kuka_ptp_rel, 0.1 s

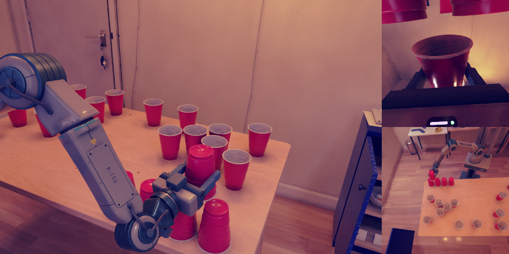R joints 49 60 -11 89 -60 -93 32, 582 -427 208, 97 19 14, -20 98 1, 73. Torso joints 485. Base. Camera 133 -866 620, 62 66 -43, 74 -67 3

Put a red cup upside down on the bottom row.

PTP_REL {A1 0.02, A2 0.49, A3 0.05, A4 -0.32, A5 0.07, A6 -0.04, A7 -0.15}
GRIP(72.2)
